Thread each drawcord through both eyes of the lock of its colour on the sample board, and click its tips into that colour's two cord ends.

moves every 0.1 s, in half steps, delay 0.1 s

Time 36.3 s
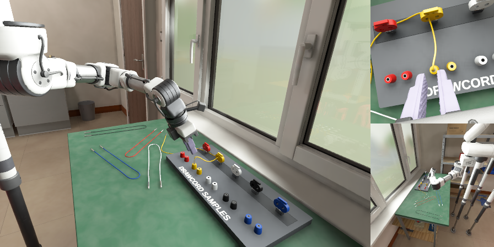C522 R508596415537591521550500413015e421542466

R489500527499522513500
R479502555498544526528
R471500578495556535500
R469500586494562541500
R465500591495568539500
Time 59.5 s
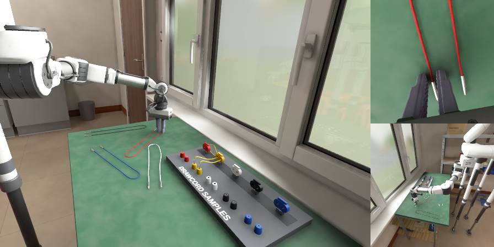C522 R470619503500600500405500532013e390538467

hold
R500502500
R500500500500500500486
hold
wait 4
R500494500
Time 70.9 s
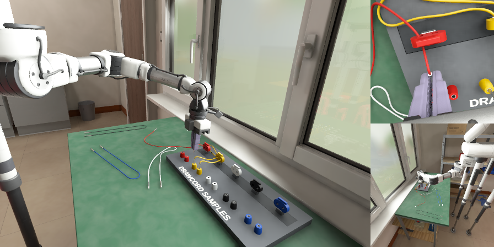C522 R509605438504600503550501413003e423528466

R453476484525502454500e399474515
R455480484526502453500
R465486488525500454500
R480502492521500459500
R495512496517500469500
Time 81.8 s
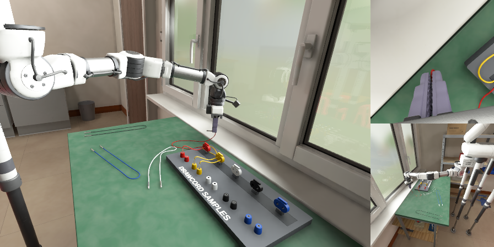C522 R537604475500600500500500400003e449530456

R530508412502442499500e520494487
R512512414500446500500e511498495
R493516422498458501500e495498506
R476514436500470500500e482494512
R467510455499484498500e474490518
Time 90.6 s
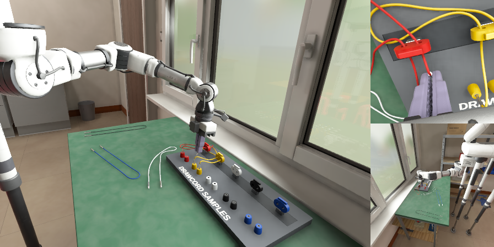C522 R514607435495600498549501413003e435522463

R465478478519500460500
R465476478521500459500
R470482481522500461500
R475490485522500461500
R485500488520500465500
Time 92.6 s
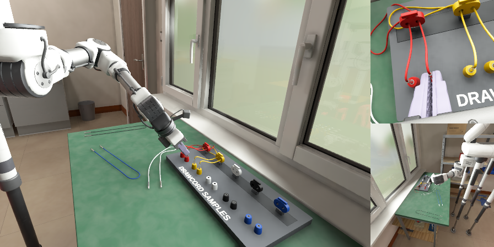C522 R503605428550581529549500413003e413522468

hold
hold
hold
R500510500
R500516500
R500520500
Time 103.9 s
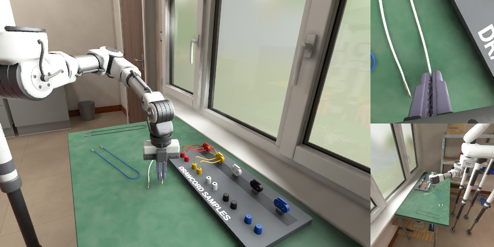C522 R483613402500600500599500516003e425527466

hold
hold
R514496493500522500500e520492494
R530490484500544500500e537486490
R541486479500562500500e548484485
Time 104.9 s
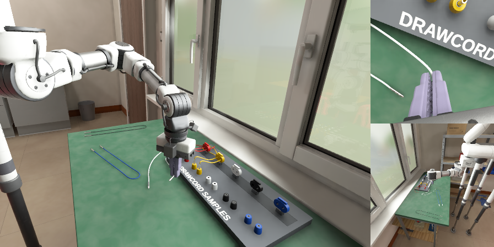C522 R496607395500600500587500450003e440523461

R581496520499556498500e537504480
R580502533500540500500e530508484
R585504544500530500500e529516485
R591504549500524500500e534516482
R585506546502514499500e534514479
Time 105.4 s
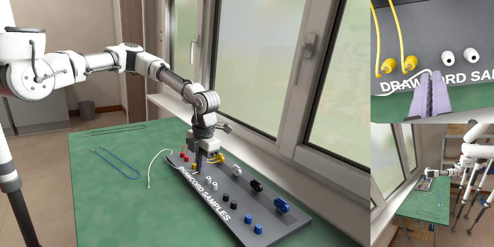C522 R517606401500600500555500417003e449524456

R578504544e530508480
R580502547e536516475
R590498550e542516469
R587502547e547516463
R581504537e546516461
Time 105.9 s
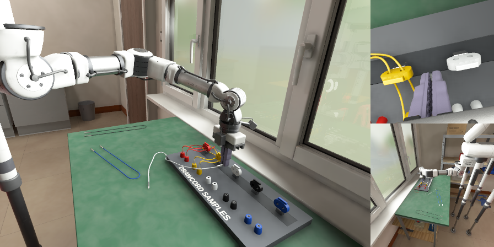C522 R539606414500600500550500413003e459528449

R576498516e551510454
R566500494
R537506473
R507508464
R493506476
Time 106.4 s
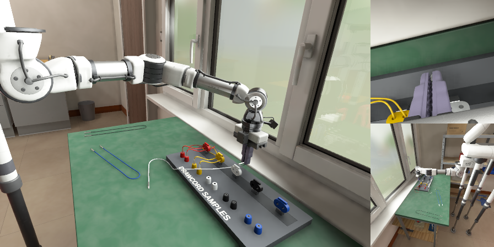C522 R557607416500600500550500413003e471531438

hold
R499502498
hold
R499500498500502500500
hold
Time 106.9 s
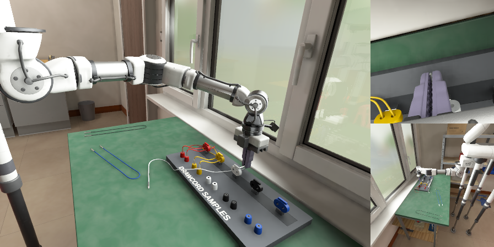C522 R556608413500600500550500413003e471532438

R496500498
R492498496
R489498495
R489498495
R488500493
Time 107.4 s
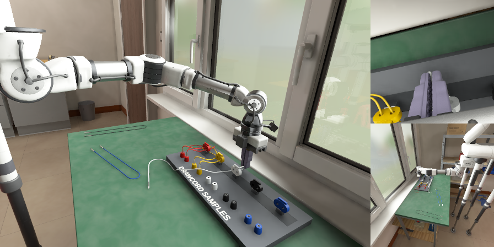C522 R554608412500600500549500413003e470531439

R487500492
R483500490
R480498489
R478498489e489490512
R480500489e491492508
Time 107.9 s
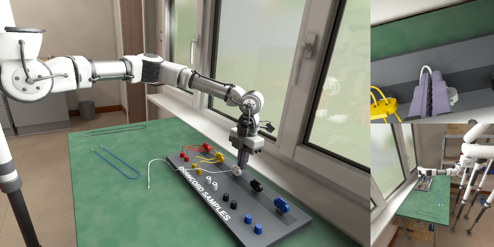C522 R550608409500600500549500413003e467530442

R487500492e493494504
R495502496498500501500
hold
hold
R500500500500500500511
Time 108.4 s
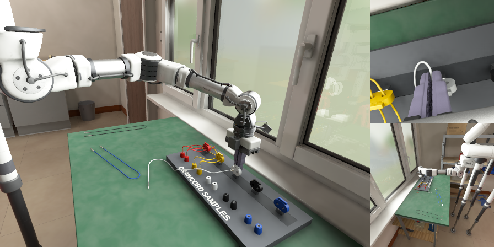C522 R548608408500600500549500413003e467530443

hold
hold
hold
R500498500
R501484502
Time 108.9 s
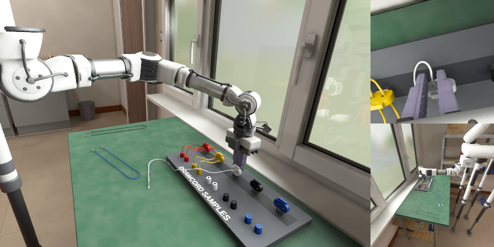C522 R548608408500600500549500413014e467530443

R503462501
R493458493
R474472484
R465492480e483482514
R468508481
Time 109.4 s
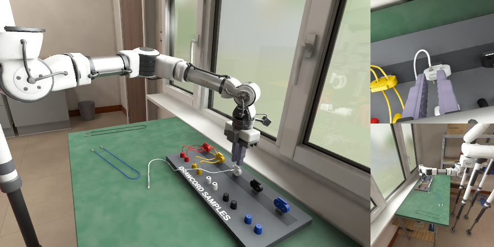C522 R544601405500600500549500413014e464525445

R478522489
R491530494
R499536498
R503536501
R501526502
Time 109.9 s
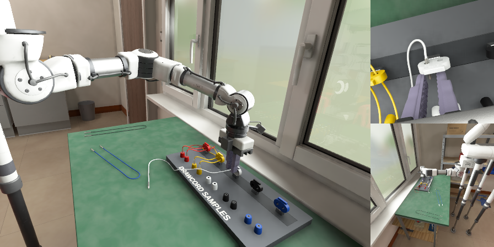C522 R541607404500600500549500413014e463528446

hold
hold
hold
R500500500500500500486
hold
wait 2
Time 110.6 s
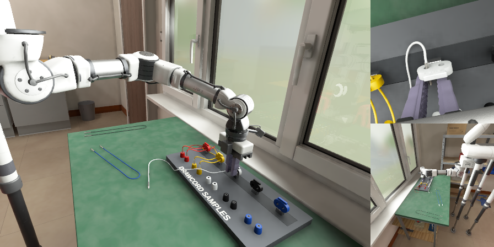C522 R541610404500600500549500413013e464530445

hold
hold
R498500497
R491502494
R483504490
R479506487
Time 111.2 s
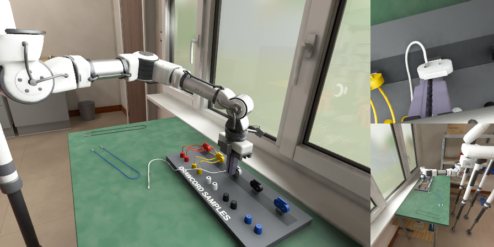C522 R540610404500600500549500413004e463530446

R482506488500500500511
R490506492
hold
hold
R501498502498500504500
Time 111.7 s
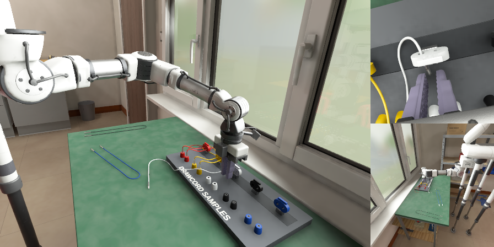C522 R537611401500600500549500413015e462530447

R504498502495500511500
R508500504490500517500
R509500506489500520500
R509498506489500522500
R509498506489500522500
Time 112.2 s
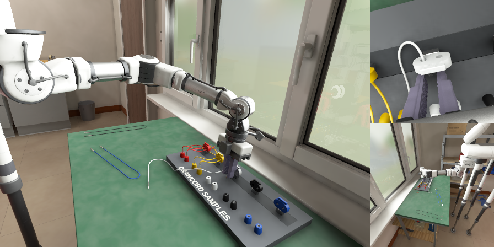C522 R538610402490599494549500413015e465533444

R508500504491500518500
R505500504494500509500
R501500502
Re500490500
hold
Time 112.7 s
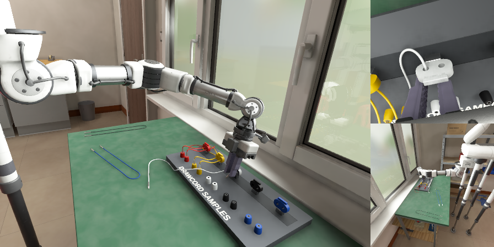C522 R540610403478597487549499413015e469536440

hold
hold
R501500502500500500485
hold
hold
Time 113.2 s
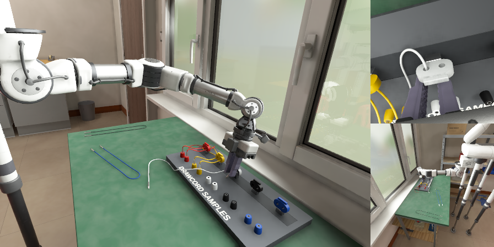C522 R540610403478597487549499413015e469535440

hold
hold
hold
R499500498502500499500
R484492491508500490500
R469486483514500478500
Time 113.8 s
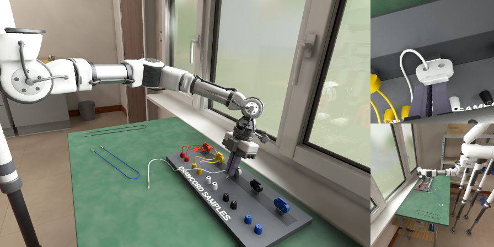C522 R540610403478597487549500413003e469535440

R459480482517500469500
R460478484519500463500
R461478485520500462500
R462478487522500461500e461446524
R463478489522500461500
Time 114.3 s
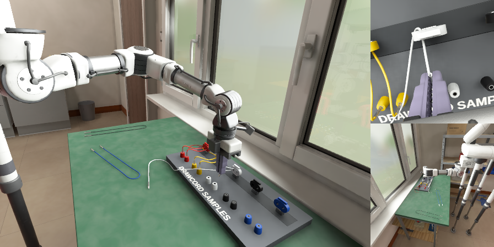C522 R529605399509599506549501413003e456521451

R466478489521500459500
R469482490521500459500
R474490491522500461500e496484501
R487504495520500465500e510500493
R496512498517500469500e518512490
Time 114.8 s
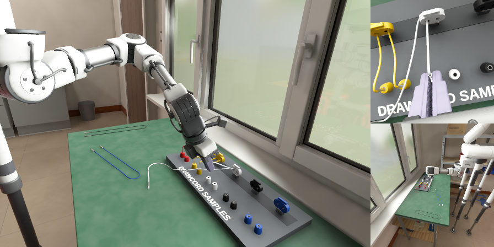C522 R522601396541588523549500413003e452516453

R500510500511500480500
hold
hold
hold
R499504498
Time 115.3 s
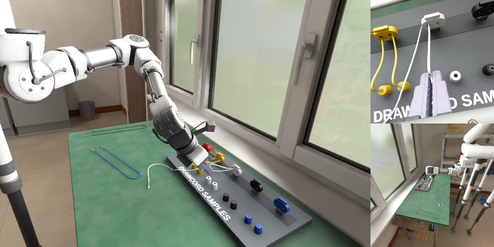C522 R521602396553579530549500413003e454517452

R499510498
R497512499
R497510499
R497508499
R500508500
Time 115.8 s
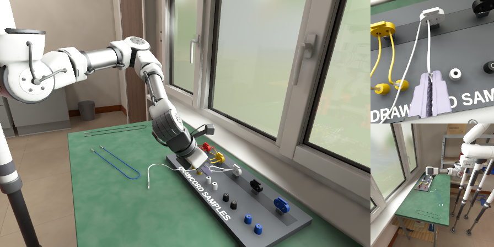C522 R521605396553579530549500413003e455519452

R500510500
R500510500
hold
hold
hold
R500510500
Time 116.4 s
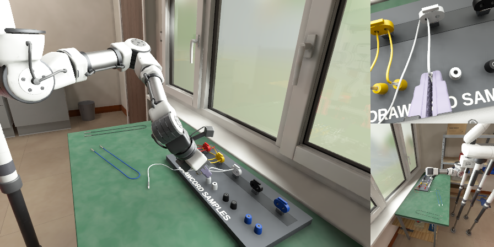C522 R521606396553579530549500413003e455520452

R500516500
R500520500
R500522500
R500518500
hold
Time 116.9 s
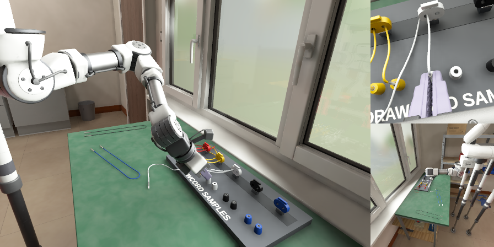C522 R521608396554578531549500413004e455522452

hold
R500506500
R500502500499500503512e500494500
R500500500e502488499
Re500496500
R500500500498500501500
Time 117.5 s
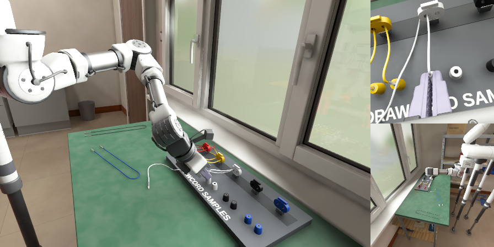C522 R521608396553579531549500413004e456521451

hold
hold
R500496500
R497476499495500511500
R493454497489500520500e480452506
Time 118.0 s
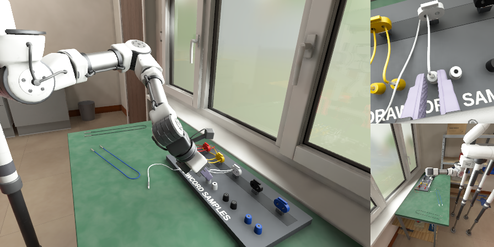C522 R521607396552580530549500413015e455522452

R492442496485500525500
R494446495487500523500
R496466498491500516500
R499488498
hold
